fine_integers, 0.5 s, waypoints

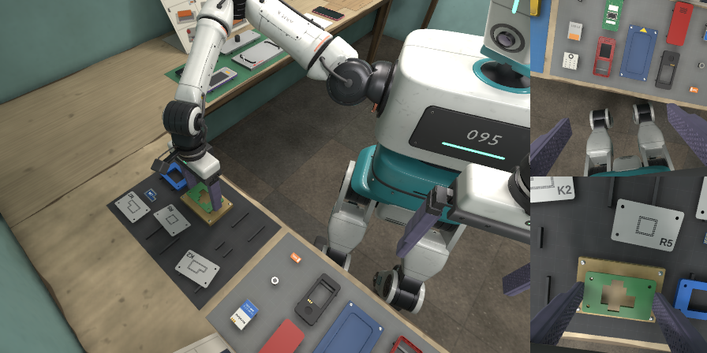R 271 -519 44, 0 -1 -100, -35 -94 0, 91. L 373 -17 286, 0 0 -100, 0 -100 0, 128. Base. Camera 618 -199 681, -57 -24 -78, -38 92 0
27074,-51874,4427,30878,-5499,21,9127,37255,-1685,28597,-31413,-5,-5,12800,0,0,0

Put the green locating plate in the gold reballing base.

27068,-51846,2966,30877,-5494,31,8642,37245,-1681,28597,-31413,-4,-4,12800,-12,6,-1
